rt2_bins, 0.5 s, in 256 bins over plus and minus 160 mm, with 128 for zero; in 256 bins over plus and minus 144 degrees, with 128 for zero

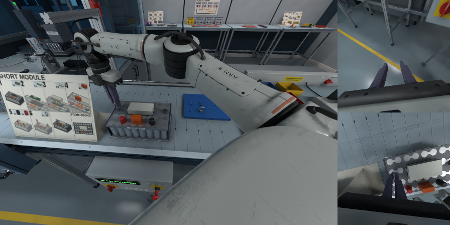R 612 -88 983, 0 0 -100, -88 -48 0, 8. L 233 359 585, 64 0 -77, 0 -100 0, 44. Base. Head -36 45. Camera 136 -48 1332, 57 -42 -71, -59 -81 0

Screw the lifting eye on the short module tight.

0 128 128 128 128 128 184 164 128 128 128 128 128 128 168 128 128 128 128 128
